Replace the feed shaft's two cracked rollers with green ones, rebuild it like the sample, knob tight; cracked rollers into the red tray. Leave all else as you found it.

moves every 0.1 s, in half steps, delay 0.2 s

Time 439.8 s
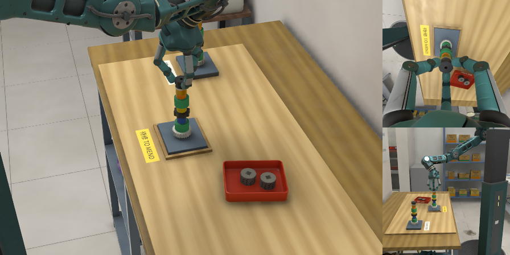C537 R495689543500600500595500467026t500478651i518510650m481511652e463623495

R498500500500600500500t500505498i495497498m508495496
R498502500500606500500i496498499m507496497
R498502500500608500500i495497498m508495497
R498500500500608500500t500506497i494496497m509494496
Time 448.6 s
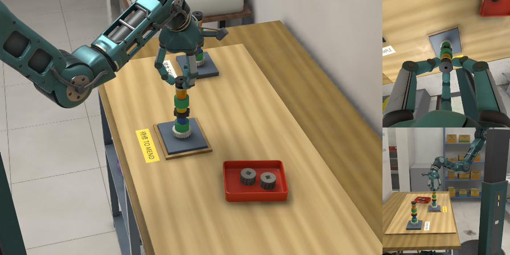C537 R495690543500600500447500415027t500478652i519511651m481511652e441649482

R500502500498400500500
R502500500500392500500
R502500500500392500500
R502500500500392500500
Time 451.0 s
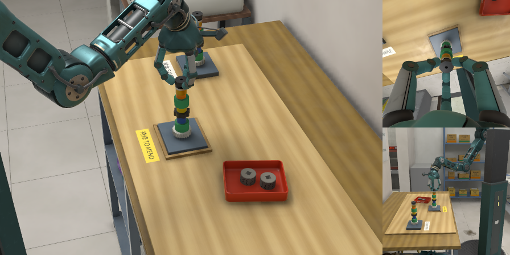C537 R495690543500600500446500416028t500478652i519511652m481511652e441649482

Rt500499500
R498500500
hold
Rt500499500i501501500m499500500
R500500500500482500500
R500500498500442502500
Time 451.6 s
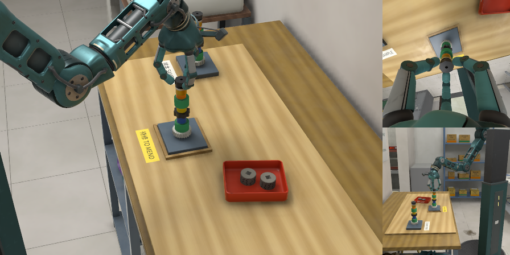C537 R495690543500600500447500415031t500476652i521512652m479512652e441649482

R500500498500408502500t500499500i501501500m499501500
R500500500502394500500
R502500500502392500500
R502498500500390500500
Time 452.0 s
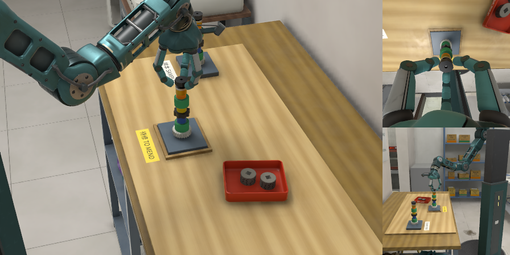C537 R495690543500600499493499400033t500475652i522513652m478513652e447646482

R502498500500392500500t500499501
R502500500500392500500
R502500500502396500500t500503500i497498500m503498500
R500498502500410502500t500505500
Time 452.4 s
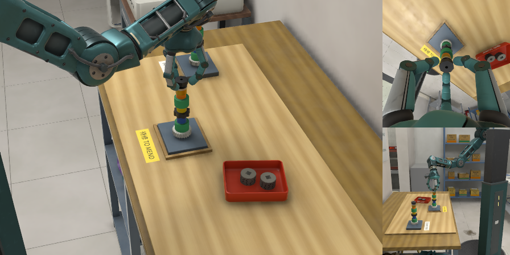C537 R495690543501600499569499428035t500474652i522513652m478513652e458634489

R500498502500422500500t500505500i496498500m503498500
R500500500500454500500t500502499i498499499m502499499
R498500500500514500500t500504497i494497497m506497497
R498500500500558500500t500505497i492496496m508496496
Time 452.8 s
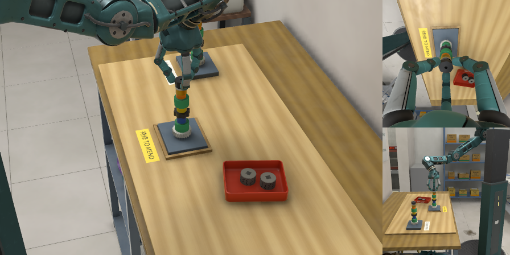C537 R495690543500600500599500485028t500478653i519511652m480512652e464620497

R499500498500580500500t500503499i496498498m506497498
R499500498500592500500t500504499i495497498m506496498
R499500498500598500500i494497498m507496498
R496500499500600500500t500506498i493496497m508495497
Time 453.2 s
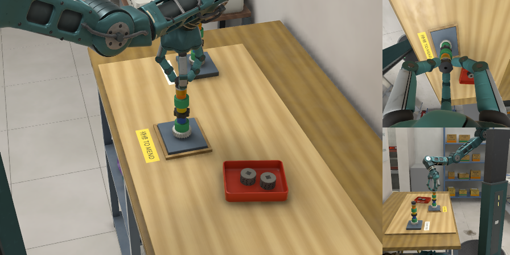C537 R495690543500600499582499443027t500478651i518511651m481511652e458634489

R496500499500600500500t500507497i492495496m509495496
R498500500502600499500
R498500501500600498500
R498500501500598498500t500506498i493496497m507495496
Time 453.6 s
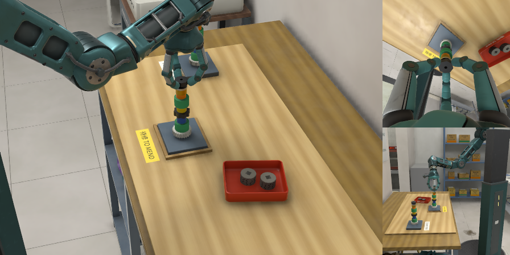C537 R495690543499600499520499402026t500478652i518510651m482511652e448645483

R498500501500568498500t500503499i497498499m503498499
R498500501500528498500t500499500i501500500m499500500
R500500502500478500500
R500500502498430500500t500498500i501501500m498501500
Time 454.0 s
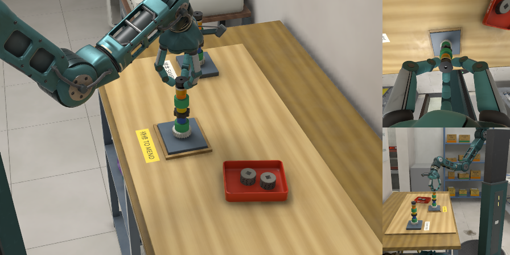C537 R495690542500600500463500407026t500478652i518511651m481511652e443649482

R500500500500406498500
R500500500500402500500
R502500500500402500500i500500499
R502500500500400500500
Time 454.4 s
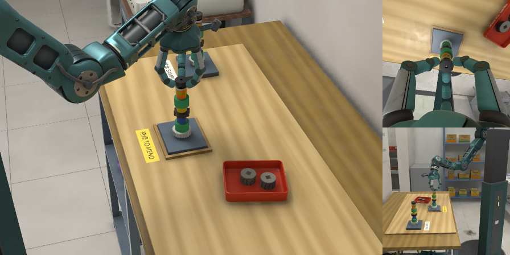C537 R495690543500600500514500401031t500476652i520512652m480512652e450644483

R502500500500400500500
R500498502500402502500t500500501i502501501
R500498502500410502500t500499500
R500498500500420500500t500503499i497498500m504498499
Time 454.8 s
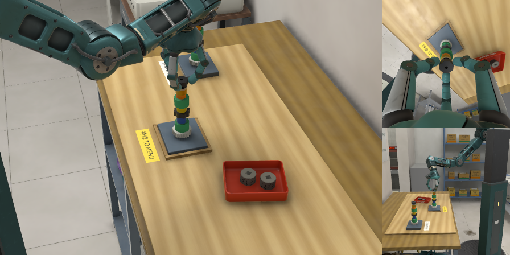C537 R495690543501600500578499438031t500476652i521512651m479512652e459632491

R500500500500434500500t500507498i492495497m509495497
R500500500500488500500t500508497i490494496m511494496
R500500500500544500500
R500500498500574500500t500506498i492496497m511494495
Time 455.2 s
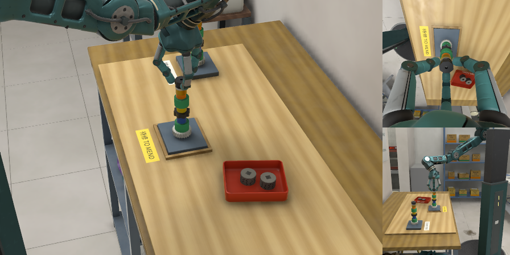C537 R495690543500600500598500482026t500479651i519511651m481511652e463621497

R500500498500588500500t500505499i494497498m509495496
R500500500502596500500t500504499i495497498m508496497
R498500500502598500500t500505498i494497497m509495496
R499500498500598500500t500506498i492496497m510494496
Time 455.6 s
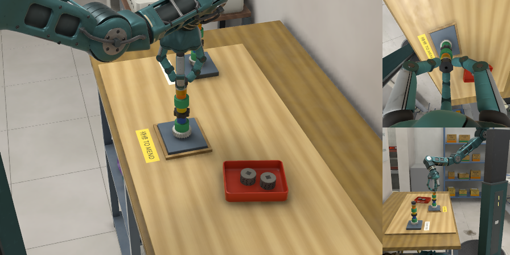C537 R495690543500600499575500434026t500479652i519511651m481511652e457636488

R498500500500600500500t500506497m511494495
R498500500500600500500
R498500500500598500500
R498500500500582500500t500504499i495497498m506496497
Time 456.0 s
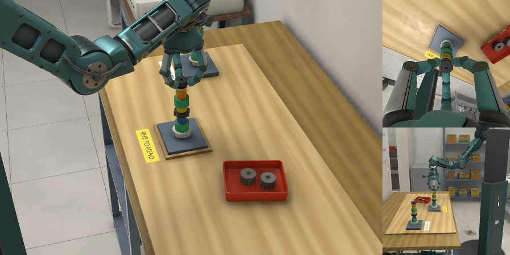C537 R495690543500600500509500400026t500479651i519511651m482511652e447646482

R498500500500546498500t500501500i499500500m501499500
R498500500498500500500t500499500i501500500m499500500
R498500500498448500500t500499500i501501500m499501500
R498502500500412500500t500498500i502501500m498501500
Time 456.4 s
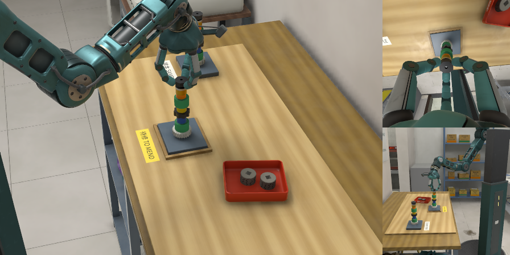C537 R495690543500600501463501407027t500478652i519511652m481511652e443649482

R500502498500402500500
R500498500500402500500
R502498500500400502500t500499500m499501500
R502500500500400502500t500499500
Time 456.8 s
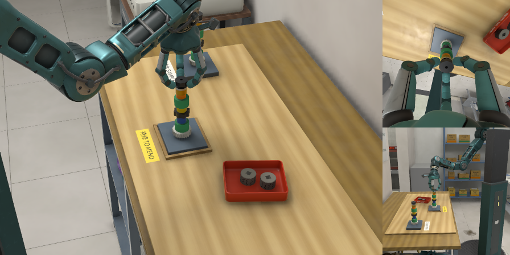C537 R495690543501600500525499403031t500476652i521512652m479512652e451643484

R502500500500402500500t500499500m499501500
R500498502500406500500t500504500i497498500m503498500
R500498502500416500500
R500500500500426500500
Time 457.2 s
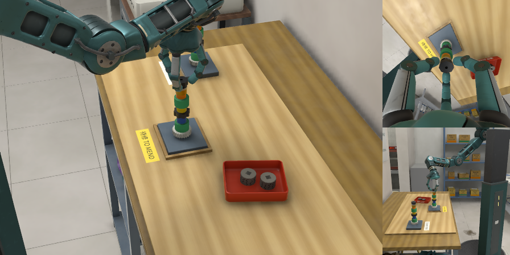C537 R495690543501600499584499446033t500475652i522512652m478513652e460629492

R500500500500462500500t500502499i497498499m504498498
R500500498500520500500t500505498i494496497m508495496
R500500498500560500500
R500500498500582500500m507496497
